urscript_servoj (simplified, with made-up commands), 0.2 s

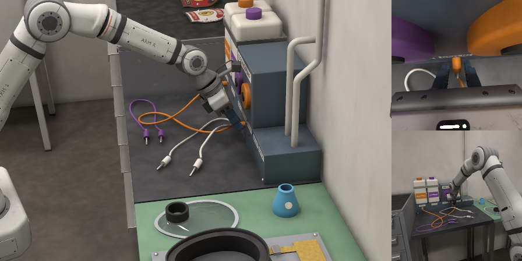R joints 9 33 89 -12 28 18, 747 -125 856, 49 -17 -85, -31 -95 1, 28. Torso joints 324. Base. Camera 9 -1464 1677, 37 80 -48, 90 -44 -4
servoj([0.1492, 0.5740, 1.5504, -0.2068, 0.4876, 0.3175])
rq_move(189)
set_torso([0.324])
set_base([0.000, 0.000, 0.0000])

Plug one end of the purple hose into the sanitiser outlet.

servoj([0.1500, 0.5749, 1.5476, -0.2072, 0.4872, 0.3161])
